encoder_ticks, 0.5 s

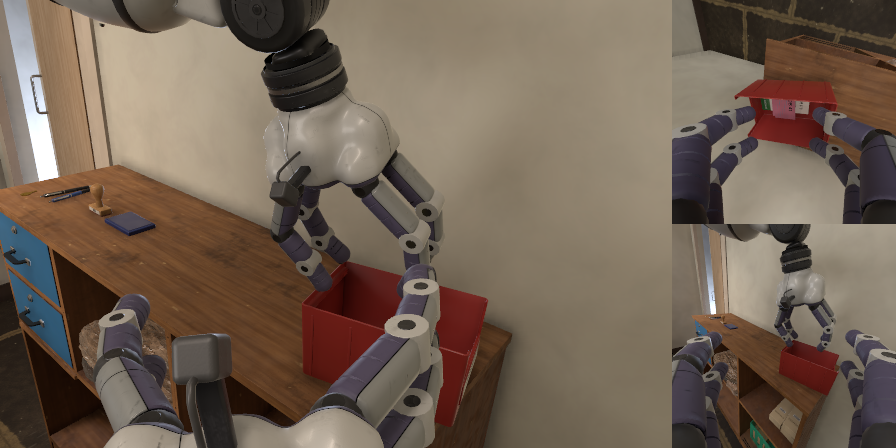R joints 44 49 -29 143 54 -46 109, 604 -96 1225, 60 80 -7, 80 -58 16, 202, tips 29 -117 235, 29 116 235, -29 116 235, -29 -116 235. L joints 136 10 -126 83 -56 61 173, 821 38 1161, 36 -9 -93, -39 89 -24, 94, tips 29 60 235, 29 -60 234, -29 -60 235, -29 59 235. Torso joints 583. Camera 429 -383 1472, 57 72 -41, 80 -60 5
2548,2610,1723,3674,2667,1527,3286,202,29,-117,235,29,116,235,-29,116,235,-29,-116,235,3595,2163,609,2989,1411,2737,4017,94,29,60,235,29,-60,234,-29,-60,235,-29,59,235,583

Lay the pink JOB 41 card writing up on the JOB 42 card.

2549,2609,1722,3673,2665,1525,3287,202,29,-117,235,29,116,235,-29,116,235,-29,-116,235,3780,2162,475,3189,1541,2527,4014,95,29,60,235,29,-61,234,-29,-60,235,-29,60,235,583
